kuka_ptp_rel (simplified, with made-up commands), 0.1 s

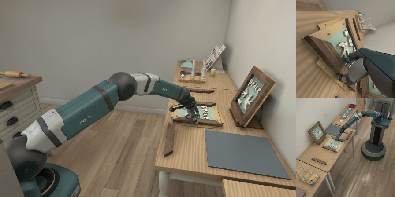R joints 37 63 54 19 -40, 682 -488 888, -5 -45 -89, 99 -11 0, 32, tips 15 23 124, 25 70 125, 7 72 125. Torso joints 598. Base. Camera -241 -399 1432, 89 18 -42, 20 -98 1

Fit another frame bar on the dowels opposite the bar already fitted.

GRIP(19.5)
SET_thumb({thumb_x 0.0, thumb_y -9.1, thumb_z 1.0})
SET_index({index_x 0.0, index_y 4.0, index_z 0.0})
SET_middle({middle_x 0.9, middle_y 6.0, middle_z 1.0})
